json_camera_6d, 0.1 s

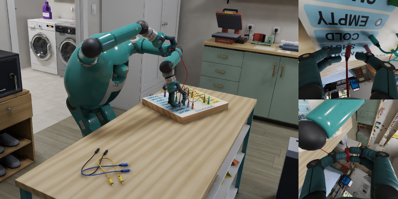R 133 -271 1663, 74 41 53, 40 -90 14, 4, tips 0 -12 129, 12 9 130, -12 9 130. L 181 31 1742, 38 90 20, 70 -42 58, 29, tips 0 24 130, 12 -23 131, -12 -23 131. Base. Camera 705, 6 -93 -35
{"right": {"position": [0.133, -0.271, 1.663], "rotation": [-0.538, -0.112, 0.835, 0.404, -0.904, 0.139], "gripper": 0.004, "thumb": [0.000, -0.012, 0.129], "index": [0.012, 0.009, 0.130], "middle": [-0.012, 0.009, 0.130]}, "left": {"position": [0.181, 0.031, 1.742], "rotation": [-0.610, 0.078, 0.789, 0.698, -0.419, 0.581], "gripper": 0.029, "thumb": [0.000, 0.024, 0.130], "index": [0.012, -0.023, 0.131], "middle": [-0.012, -0.023, 0.131]}, "base": [0.000, 0.000, 0.000]}

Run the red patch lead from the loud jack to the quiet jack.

{"right": {"position": [0.133, -0.271, 1.663], "rotation": [-0.537, -0.111, 0.836, 0.405, -0.903, 0.140], "gripper": 0.000, "thumb": [0.000, 0.002, 0.120], "index": [0.012, -0.002, 0.123], "middle": [-0.012, -0.003, 0.122]}, "left": {"position": [0.181, 0.031, 1.742], "rotation": [-0.610, 0.077, 0.789, 0.698, -0.420, 0.580], "gripper": 0.029, "thumb": [0.000, 0.024, 0.130], "index": [0.012, -0.022, 0.131], "middle": [-0.012, -0.023, 0.131]}, "base": [0.000, 0.000, 0.000]}
